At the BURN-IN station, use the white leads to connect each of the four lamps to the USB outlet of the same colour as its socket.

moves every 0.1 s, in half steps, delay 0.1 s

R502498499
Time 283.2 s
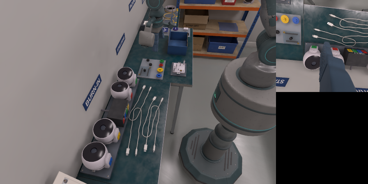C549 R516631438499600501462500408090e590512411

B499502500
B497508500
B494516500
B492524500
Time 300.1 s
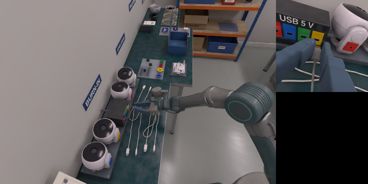C549 R484699398410535526528500596014e583609328

hold
R501496496
hold
R501496497
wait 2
R490498497504494501500
R480500496506488500500
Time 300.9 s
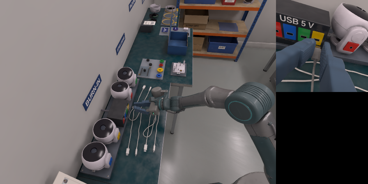C549 R484699398410535526528501596014e583609328

R477502498504490501500
R482498500
R486496500
R490496500
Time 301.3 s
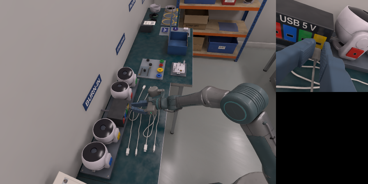C549 R480700398408534521522498598014e581612330

R490496500
R488496500
R484496501
R476496502
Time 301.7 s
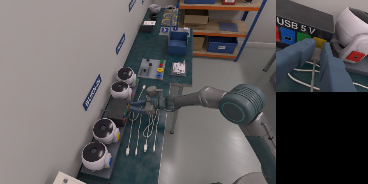C549 R478699398408534521522498598014e580613330

R468496505
R463496506
R466498505
R468498505
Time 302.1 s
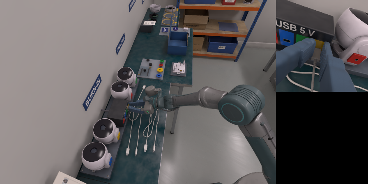C549 R476699399408534521522498598014e579614331

R480498503
R492498499
R498498498
R499498496
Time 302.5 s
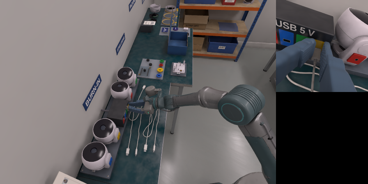C549 R476699399408534521522498598014e579614330

R499498496
hold
hold
R500498498500502498500
R502498498499504496510
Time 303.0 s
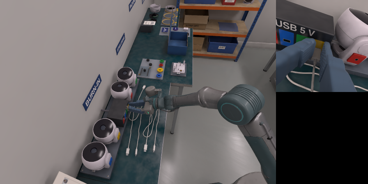C549 R476699399408534522522498597014e579614330

R502498498499504496505
R502498500
R506498499
R511496496
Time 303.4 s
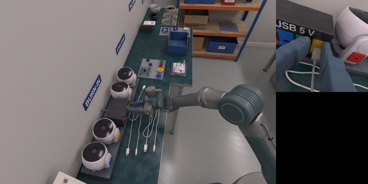C549 R476700399410535524524498597024e579613329

hold
R501496496
hold
hold
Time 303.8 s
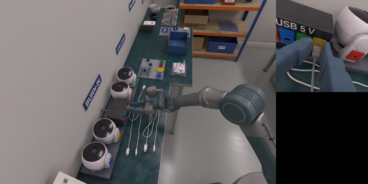C549 R478699398410536524524498597019e580612329

R502496498500500500481
hold
hold
hold
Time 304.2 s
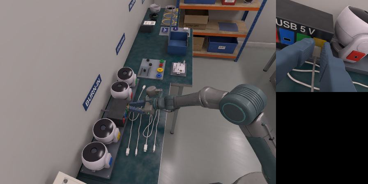C549 R477699398410536523524498597015e580612329

hold
hold
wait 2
R494496499500502502500
R488496500503504504500
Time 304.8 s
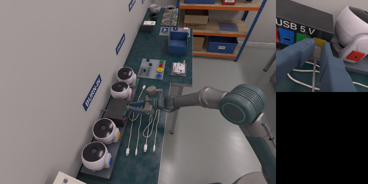C549 R477700398410536524524497597014e580612329

R480496502
R474496505
R472496505
R470496505
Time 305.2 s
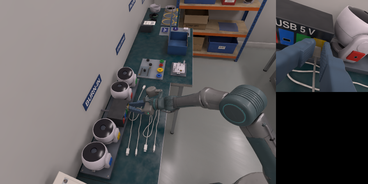C549 R477700398410536525526497597014e579613329

R469496506
R470496505
R482496503
R494496501
R500496498
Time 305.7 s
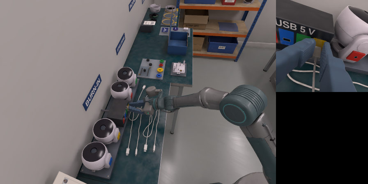C549 R477700398410536525525497597014e579613329

R504496497
R504496497500500502500
hold
hold
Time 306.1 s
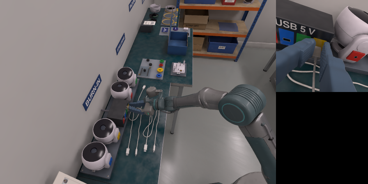C549 R477700398409534525526497597014e579612329

R502494498500500500510
R504494497500500500506
hold
hold
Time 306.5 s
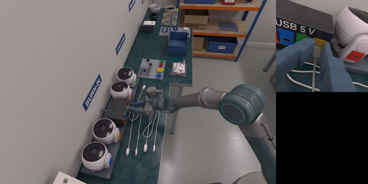C549 R477699399409534525526497597022e579612329

R506486499
R513466504502502500500
R522458520497510494500
R532470543487518486500
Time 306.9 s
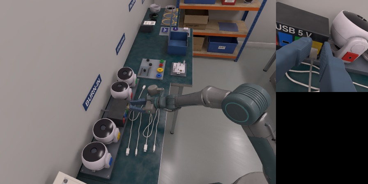C549 R480695400410534527527497596021e581610328

R533484562483526479515
R532496567482532474500
R531498570487540477500
R533500573492550482500
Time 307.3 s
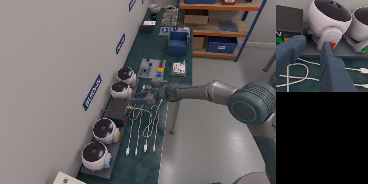C549 R486693413423551539547503588036e584607326

R535500577497558485500
R535498582503566487500
R538498580507566493500
R537498574514564499500
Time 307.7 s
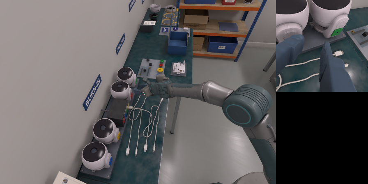C549 R494693431452558566580498560036e580609326

R535496574521558505500
R531502569526552511500
R528516562530544512500
R517540542528534512500
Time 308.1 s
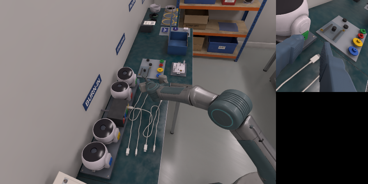C549 R501693448481544588597497522036e572618329

R509554523522522510500
R503550509512512504500
R502532502
R502512498
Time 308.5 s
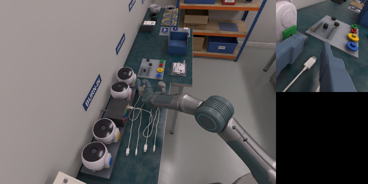C549 R503703453492533594600501508036e565632334

hold
hold
hold
R498512494500502500494
R494524492500504498500
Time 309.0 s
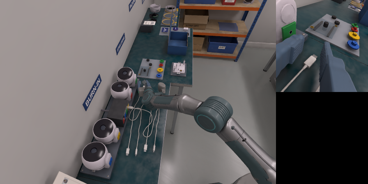C549 R503705453492533594600500508036e564633334

R494528494500504498500
R498524496
R502516496
R502512496
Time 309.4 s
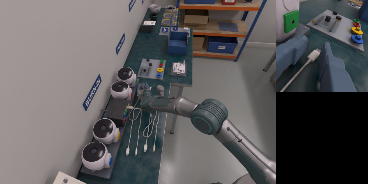C549 R502710452495533594600500505030e562638335

R502508498
R500504498
hold
hold
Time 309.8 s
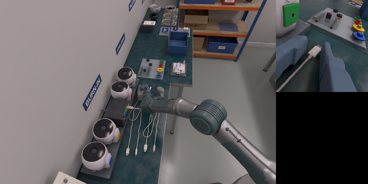C549 R502713452495532594600500505030e561639335

R500502498500500500471
hold
hold
hold
hold
